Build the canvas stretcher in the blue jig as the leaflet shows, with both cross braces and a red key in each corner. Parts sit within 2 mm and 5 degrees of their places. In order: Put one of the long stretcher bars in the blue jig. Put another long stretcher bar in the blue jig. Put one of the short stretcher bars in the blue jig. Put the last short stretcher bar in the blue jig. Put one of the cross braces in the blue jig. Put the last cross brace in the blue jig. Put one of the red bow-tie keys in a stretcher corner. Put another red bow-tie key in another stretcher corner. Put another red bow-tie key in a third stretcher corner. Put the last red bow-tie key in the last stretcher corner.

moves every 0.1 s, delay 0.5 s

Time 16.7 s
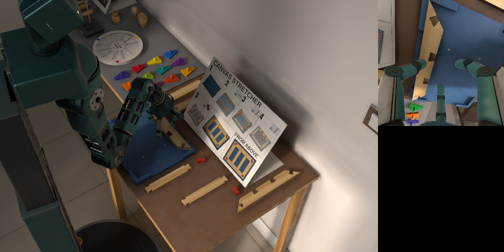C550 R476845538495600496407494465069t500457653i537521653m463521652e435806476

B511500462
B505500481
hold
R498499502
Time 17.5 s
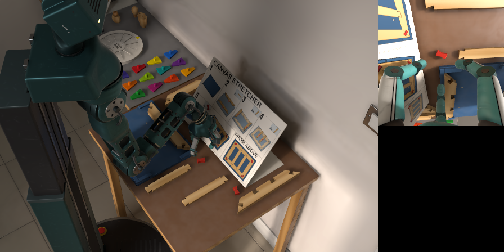C550 R511845515494600498400494496069t500457653i537521653m463521652e452806470

hold
R508499491500505500500i501501500m499500500
R517498481500510500500t500498500i503501500m498501500
R528498469500516500500
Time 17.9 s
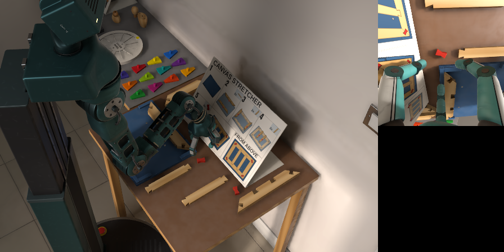C550 R510845516494600498400494496069t500457653i537521653m463521652e452806471

R534497462500520500500m498501500
R538497457500523499500
R538497457500523499500
R538497457500523500500
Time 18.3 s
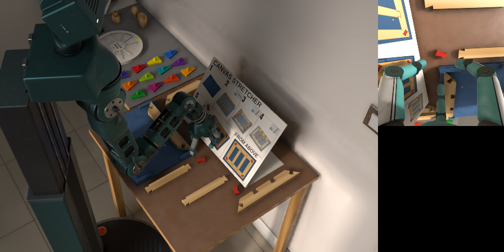C550 R511845515494600498400494498069t500457653i537521653m463521652e452806470

R538496457500523500500
R539496457500523500500
R540497458500523500500
R542498461500523500500
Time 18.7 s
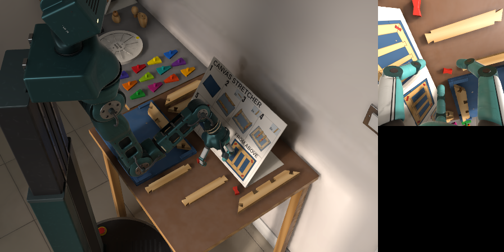C550 R524843500494600501403494524073t500455653i539523653m461522652e458805470

R544500467500523500500
R546504484500520500500
R546509502500516500500
R538515521500509500500
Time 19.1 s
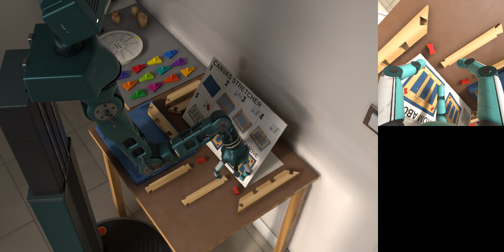C550 R540842483494600503416493554073t500455653i539523653m461523652e469802469

R527518530
R514521525
R506521513
R501515504
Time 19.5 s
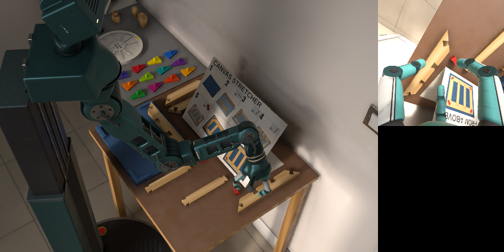C550 R558843470495600506437492577073t500455653i539523653m461523652e486794468

hold
hold
hold
R500501500501500500500
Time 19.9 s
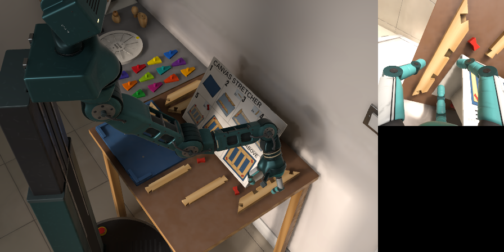C550 R570849479494600507443491582073t500455653i539523653m461523652e499783474

R500503500
R500508500
R500513500
R500514500
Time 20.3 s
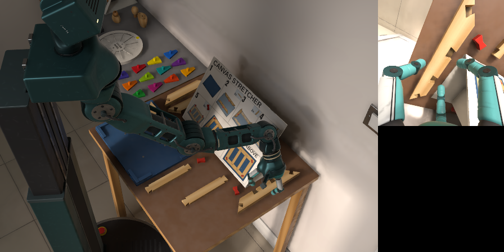C550 R570853480495600507443492582073t500455653i539523653m461523652e500782475

R500511500
R500507500
R500504500
hold
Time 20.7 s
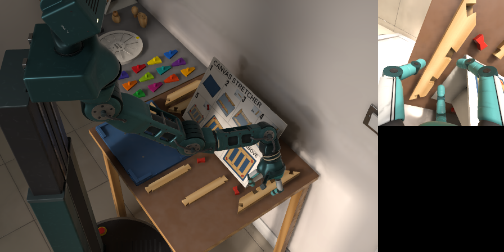C550 R570855480495600507443491582073t500455653i539523653m461523652e500782474

Rt500499500
hold
Rt500505500i496497500m504498500
hold
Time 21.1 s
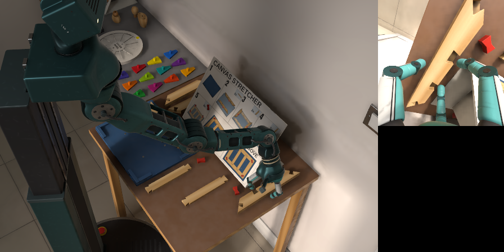C550 R570859480495600507443491582073t500455653i539523653m461523652e502780475

Rt500505500i496497500m504498500
Rt500505500i495497500m504498500
Rt500506500m504498500
Ri495497500m504498500
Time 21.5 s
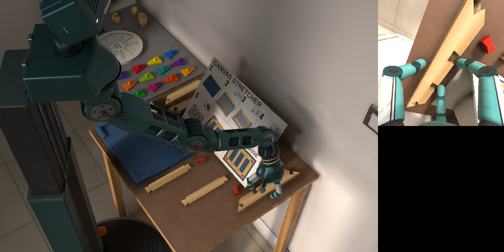C550 R570859480495600507443491582073t500456653i539523653m461523652e502780475

Rt500506500i495497500m504498500
Rt500501500i495497500m504498500
Ri495497500m499500500
Rt500500499i494497499
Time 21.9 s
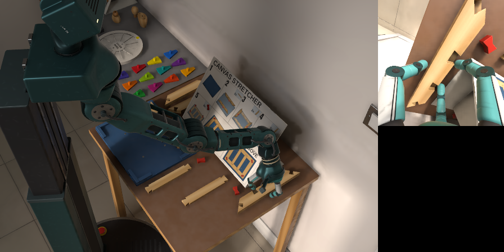C550 R570860480495600507443491582063t500460653i534520653m465520652e502780475

Ri494497499m499501500
Rt500504499i496498498m503498499
Rt500508498i493496497m508495498
Rt500511498i489494496m512493497
R500497500t500512497
R500492500t500511497m507496498
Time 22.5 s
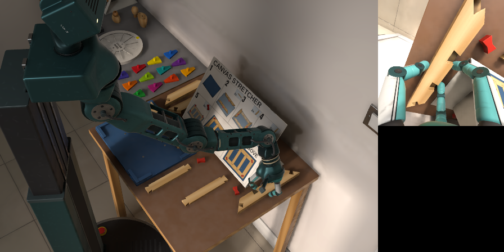C550 R570860480495600507443491582055t500463653i528516653m468519652e502780475

R501484500i494496498m504497499
R500476500i495495498m503497499
R501466498i495495498m503497499
R502455496i495495498m503496498
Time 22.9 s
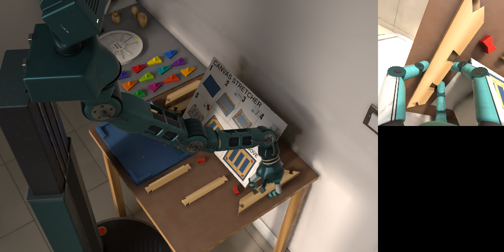C550 R570860480495600507443491582048t500463653i525514652m473515651e502780475

R504447494i496494498m503496498
R504446494i496494498m503495498
R504445495i496493498m502495499
R503446496i497493498m502495499
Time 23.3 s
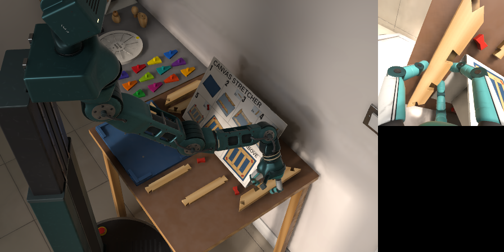C550 R570852480495600507443491582047t500462653i524514651m474515651e500782474

R502451497i497493498m502494499
R501462498i497493498m502494499
R500476499i497492498m501494499
R500489499t500512497i498492498m501494499
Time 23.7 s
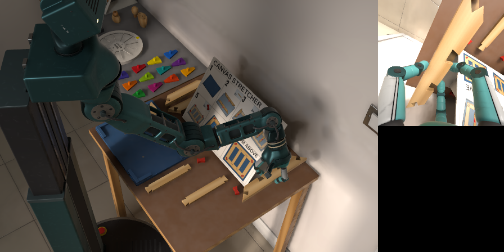C550 R572831478495600508443491582046t500462653i524514651m474515651e500783473

Ri498492498m501494499
Ri498492498m501494499
Ri498492498m501493499
R500498500i498492499m500493499
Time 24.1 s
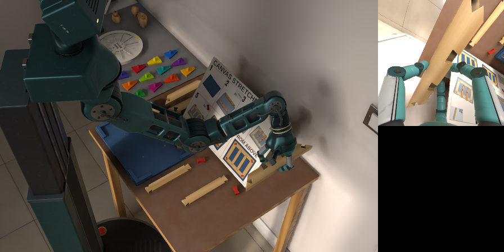C550 R572813477495600508443491582047t500462653i524514651m474515651e504778474

R500492500i498492499m500493499e500493500
R500485500i498492499m500493499e500485500
R500477500i497492498m500493499e500478500
R500473500i497492498m500493499e501476500
R500472500i497492498m500493499e501476500
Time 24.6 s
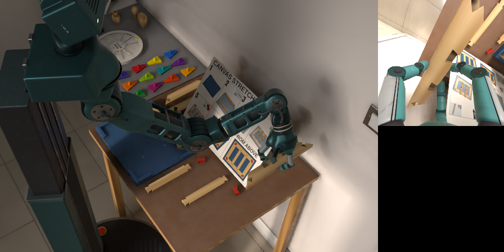C550 R572812476495600507443491582047t500463653i524514651m474515651e505777474

R500476500i498492498m500493499e500477500
R500478500i498492498m500493499e500478500
R500479500i498492498m500493499e500479500
R500479500i498492498m500493499e500479500
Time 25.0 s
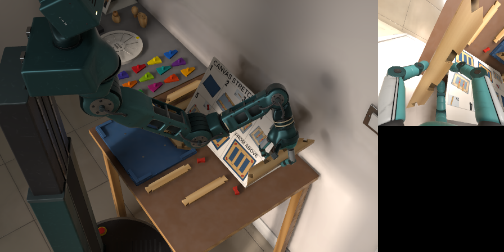C550 R572805476495600507443491582047t500463653i524514652m474515651e505772474

R500478500i498492498m500493499e500479500
R500479500i498492498m500493499e500479500
R500482500i498492498m500493499e499480500
R500488500i498492498m500493499e498484499
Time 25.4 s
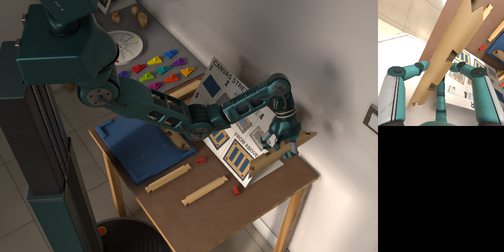C550 R572795476495600507443491582047t500463653i524514652m474515651e506762474

Ri498492498m500493499e498492499
Ri498492498m500493499
Ri498492498m500493499
Ri498492498m500493499
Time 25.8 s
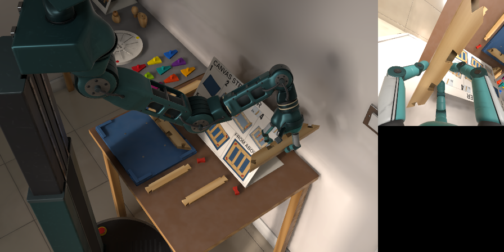C550 R572786476495600507443491582047t500463653i524514652m474515651e506754474

Ri498492498m500493499
R497502500500501499500i498492498m500493499
R491510500500504499500i498492498m500493499
R482522500500507498500i498492498m500493499
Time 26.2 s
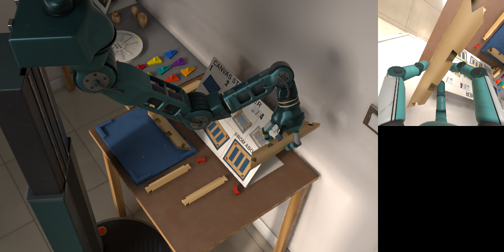C550 R572785476495600507443491582047t500463653i524514652m474515651e505750474

R474533500500511497500t500513496i498492498m500493499
R468540500501513497500i498492498m500493499
R464541501501514497500i498493498m500493499
R462540503501514497500i497492498m500493499
R460539505502513497500i497492498m500493499
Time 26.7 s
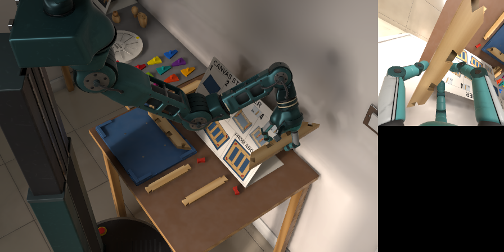C550 R571786476496600508445491583047t500463653i524514652m474515651e504752474

R459537507502512497500i497492498m500493499
R458534509503511497500i497493498m500493499
R456533511503511497500i497493498m500493499
R455532512504510498500i497493498m500493499
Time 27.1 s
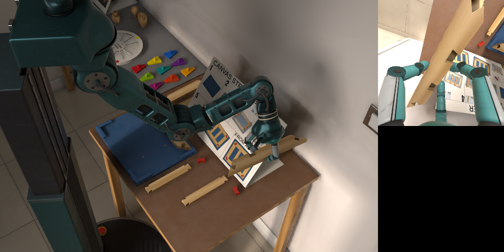C550 R559801476502600509459493591047t500463653i524514651m474515651e490763472

R455530514505510498500i497493498m500493499
R454527516506510498500i497493498m500493499
R453525517506510498500i497493498m500493499
R452523518507510498500i497493498m500493499
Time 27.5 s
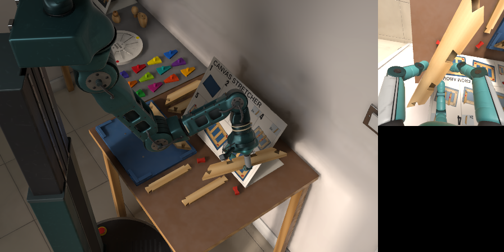C550 R543816479508599511476491597047t500463653i524514651m474515651e473773470

R452520519508511498500i497493498m500493499
R452517520509512499500i497493498m500493499
R451515521510513500500i497493499m500493499
R451513522511514501500i497493499m500493499
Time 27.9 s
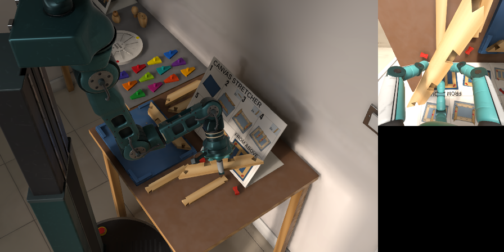C550 R525829485514598515490486598047t500463652i524514651m474515651e455778466

R450510524512515502500i497493498m500493499
R451506524512517503500i497492498m500493499
R450504524511519505500i497492498m500493499
R450502524509521507500i497493498m500493499
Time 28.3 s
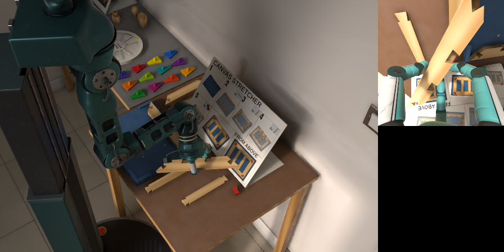C550 R505837493520595523504476597047t500463652i524514651m474515651e440780459

R450502525507522510500i497493498m500493499
R450502525504523512500i497493498m500493499
R450504524499522514500i497493498m500493499
R449506524494520515500i497493498m500493499
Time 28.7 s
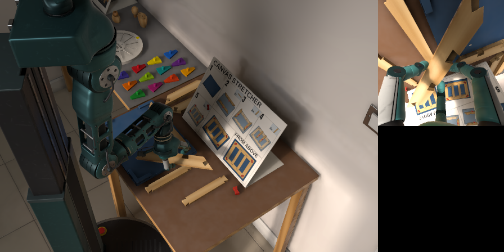C550 R485841502525591532525462589047t500463652i524514652m474515651e433778449

R450508523490517515500i497493498m500493499
R453511523486514515500i497493498m500493499
R463515520486510513500i497493498m500493499
R479519513491506508500i497493498m500493499
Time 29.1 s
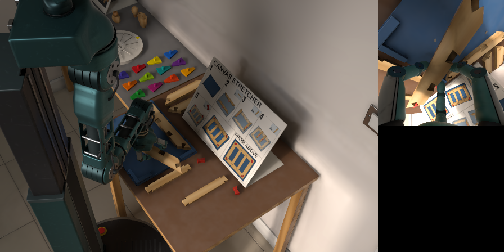C550 R465843512526591532555459573047t500463652i524514652m474515651e436778445

R492519506497502504500i497492498m500493499
Ri497492498m500493499
R500503501i497493498m500493499
Ri497493498m500493499
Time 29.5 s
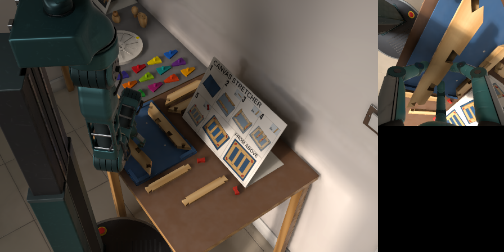C550 R444846520514598514578480560047t500463652i524514652m474515651e441779457

Ri497492498m500493499
Ri497492498m500493499
Ri497492498m500493499
R500499501i497492498m500493499
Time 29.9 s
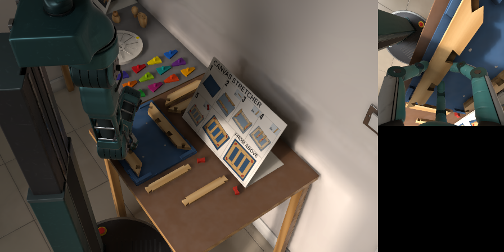C550 R438853523508600505582491557047t500463652i524514652m474515651e442779466

Ri497492498m500493499
Ri497492498m500493499
Ri497492498m500493499
Ri497492498m500493499
